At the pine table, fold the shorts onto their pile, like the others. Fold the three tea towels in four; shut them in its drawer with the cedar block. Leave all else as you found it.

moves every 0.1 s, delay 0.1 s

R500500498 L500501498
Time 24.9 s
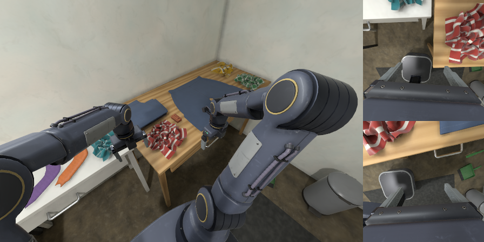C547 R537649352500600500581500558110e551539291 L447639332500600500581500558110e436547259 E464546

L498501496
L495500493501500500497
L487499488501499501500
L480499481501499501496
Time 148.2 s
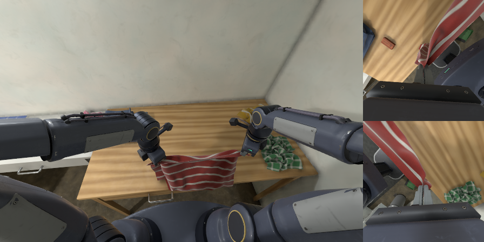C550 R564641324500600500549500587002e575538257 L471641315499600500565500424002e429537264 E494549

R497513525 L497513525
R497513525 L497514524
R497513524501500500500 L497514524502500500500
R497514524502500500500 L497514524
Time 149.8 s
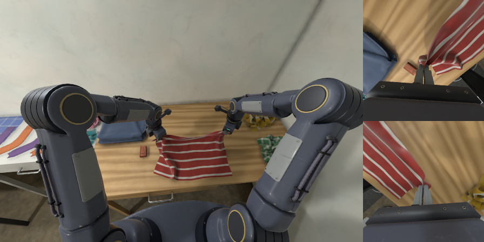C550 R560663365499600510549492587002e574552298 L467663356499599510565509425002e439551295 E494549

R497508520503500500500 L497509520503500500500
R498506514 L498506514
R499504508502501500500 L499504508502500500500
hold
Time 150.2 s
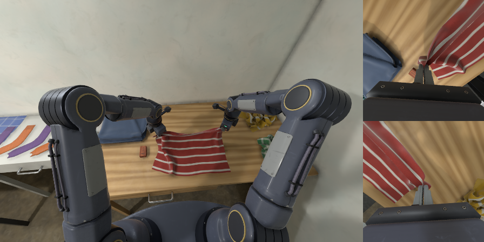C550 R559667373499599513549489586002e572556304 L466666364499599513565511425002e441556300 E494549

R499500499501500500500
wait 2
R500500499
R500500498
R500500495499500500500 L499501497499500500500
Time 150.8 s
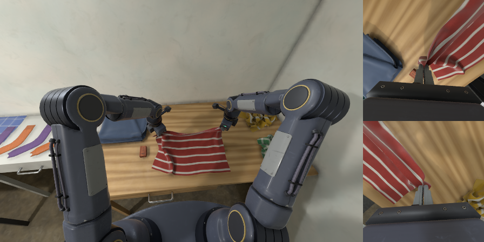C550 R559666374499599514549489586002e572556304 L466666365499599514565511425002e441556300 E494549

R500501492498500501500 L500502494498501499500
R501501485496501501500 L500504489497501498500
R501502478495501502500 L500505485496501498500
R501503473494501502500 L500508481494501497500
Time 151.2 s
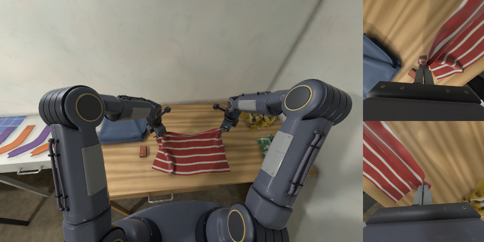C550 R559667371498599511550492586002e573556303 L466667363500599511565509424002e440556300 E494549

R501506471493501501500 L500511479493502497500
R501510472494502500500 L499515480495502499500
R500514473497502498500 L498518481497502501500
R500518475498502498500 L498520483498502502500
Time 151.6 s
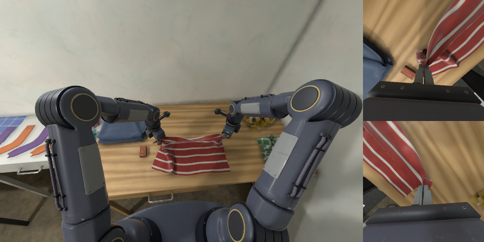C550 R560670359496600502552500586002e574554301 L466672355503600503563500422002e438557301 E494549

R499519478499502498500 L498520484498502502500
R500520479499502498500 L499519484498502502500
R500518480499501498500 L499517484
R500517480499501499500 L499516485500502501500
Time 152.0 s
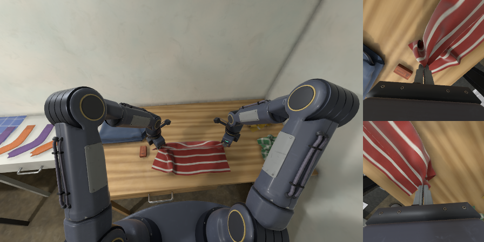C550 R560676351499600501554500584002e573555302 L466679349501600500561500421002e439559303 E494549

R499516481 L499515486
R500516482500501500500 L499514487500503500500
R500516483 L499514487500503500500
R500517482500501500500 L498514486
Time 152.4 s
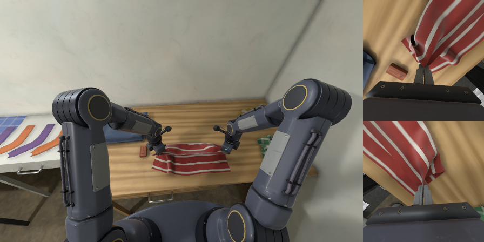C550 R560683344500600500555500584002e572556304 L466685344500600500559500419002e441560305 E494549

R500517482500502500500 L499514486500502500500
R500516484 L499513487500502500500
R500515484 L500513488500503500500
R500513486 L500512489
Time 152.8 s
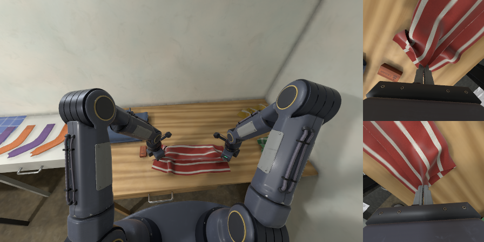C550 R560690337499600500556501583002e571558307 L465690339500600500556500417002e443562306 E494549

R500511488 L499510491500502500500
R500511489 L499509491
R500510489 L499509491500502500500
R500509490 L500508492
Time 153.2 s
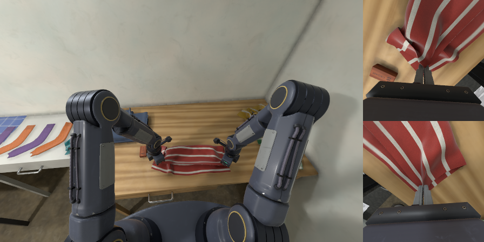C550 R560695332499600500556501583002e568561311 L465695335500600500554500416002e446564308 E494549

R500508491 L500507494
R500507494 L499506495500501500500
R500505496 L499504496
R500502497
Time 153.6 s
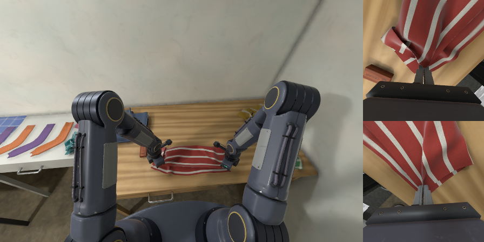C550 R560698330499600500556501583002e567562313 L465698333500600500553500415002e447565309 E494549

L500501498
hold
R500501499
hold
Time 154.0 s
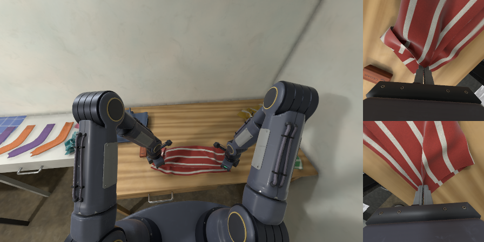C550 R560698329499600500556501583002e567562313 L465698333500600500553500415002e447565309 E494549

R500501498 L499502498
R500501497 L499504498
R499502497 L498506497
R499502497 L498507498
R500502496 L498506497
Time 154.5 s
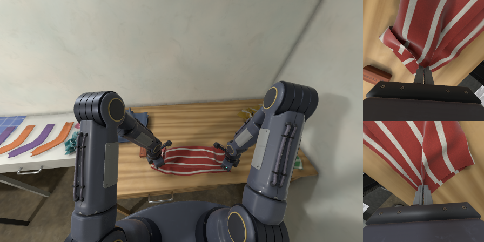C550 R560699329499600500556501583002e566563313 L465699333500600500553499415002e447566310 E494549

L499505498
hold
hold
hold
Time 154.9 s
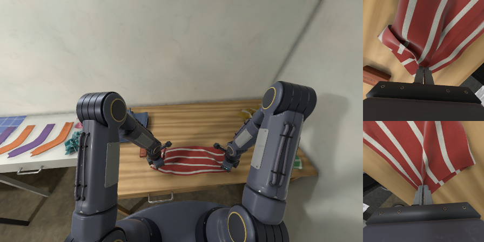C550 R560699328499600500556501583002e566563313 L465700333500600500553500415002e447567310 E494549

hold
L499503495500499501500
L498503493500497501500
L498503489500494500500
L498503487500493500500
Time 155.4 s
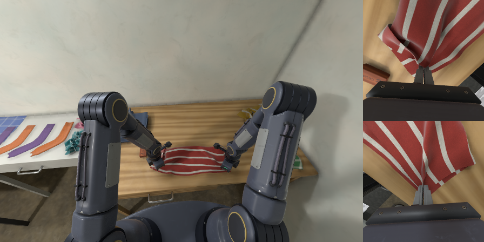C550 R560699328499600500556501583002e566563313 L465700331500600500556500417002e449566310 E494549

R499501498 L498503486500493501500
L498503486499492501500
L499503485499492500500
R500500498 L499503485499493500500
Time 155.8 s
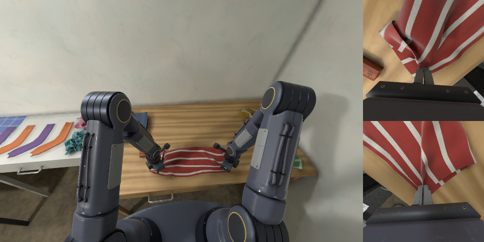C550 R560699328499600500556501583002e566563313 L464700327500600500565500424002e452565308 E494549

L499503485500493500500
L499503485500493501500
R500501498 L499503485500493501500
L499503486499493501500
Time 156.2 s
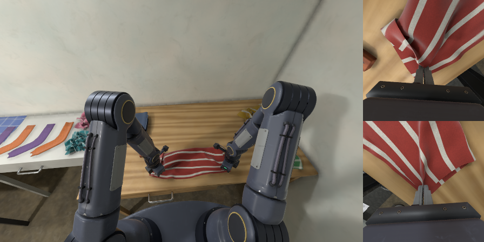C550 R560699328499600500556501583002e566563313 L464700322500600501572501431002e456564307 E494549

R499501497 L499503487499494500500
L499503490499496500500
L499503493
hold
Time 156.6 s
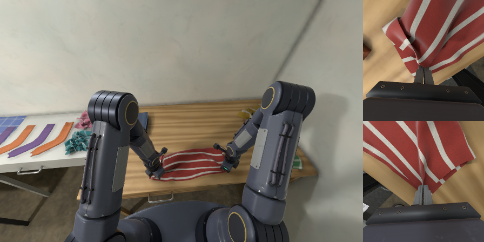C550 R559699328499600500556501583002e565563313 L464700319500600500576500435002e457563307 E494549

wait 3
R499502499
R499504498
R499505498501501499515 L499503497500500500514
R500504498501500499507 L498503497500500500507
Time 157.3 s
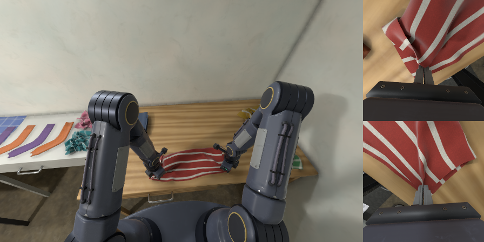C550 R559700328499600500556501583002e564563314 L464700319500600500576500435002e458563307 E494549

R500503498500500500514 L497503497500500501514
R502502498 L496503497
R503502499500500500506 L497502498500500500506
R503502499 L497502498
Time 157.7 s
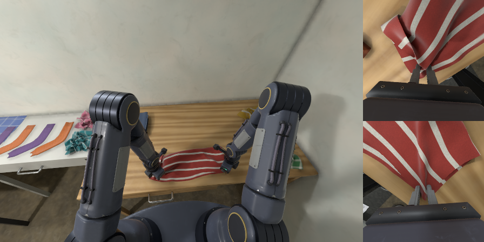C550 R560700328500600500557500582021e565564315 L463700319500600500576501435016e458564307 E494549

R503502499500500500506 L496502498500500500511
R504502499 L496502498
R504502499500500500507 L496502498500500500507
R503502499 L496502498
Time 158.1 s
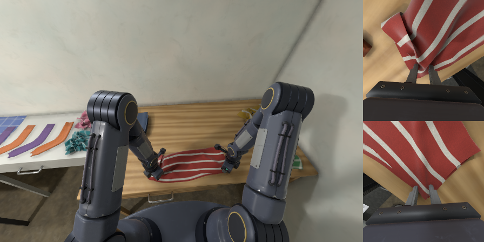C550 R561700328499600500557500582034e567564314 L462700318500600500576500435033e456564307 E494549

R503502499500500499508 L496501498500500500509
R504499499 L495499498
R505495500 L495495498
R504488500 L495487499
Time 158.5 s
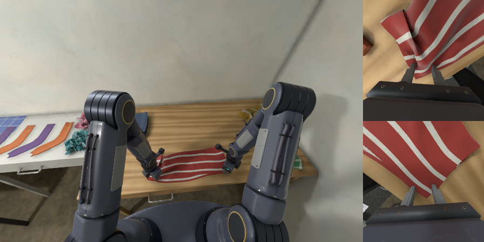C550 R563700328500600500557500582042e567563314 L461700318500600500576500435043e455563307 E494549

R503481500 L496480499
R501475500 L497475500
R500471502 L498472501
R500469504 L498470503
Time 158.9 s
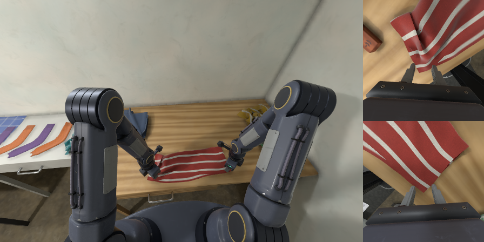C550 R564691329500600500557500582042e572556304 L459691319500600500576500435043e448555299 E494549

R500468505 L498469505
R499474504 L499474505
R499481504 L499481504
R499491502 L499490502
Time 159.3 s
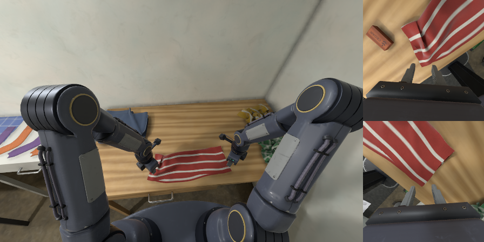C550 R564679331500600500557500582042e574550294 L458679321500600500576500435043e441548291 E494549

R500497500
L500501499
hold
hold
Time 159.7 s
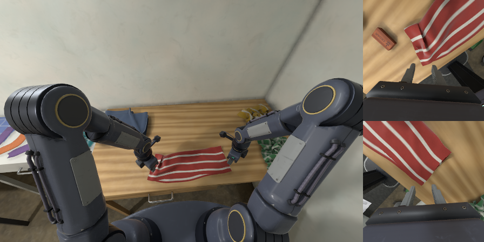C550 R564678332500600500557500582042e574549293 L458677322500600500576500435043e440547290 E494549

hold
R499501502500498500500 L500501501500502500500
R499501507500496500492 L500501505500505500492
R498502514500492500500 L500503512500509500500
R497504520501489500484 L500504518500512500483
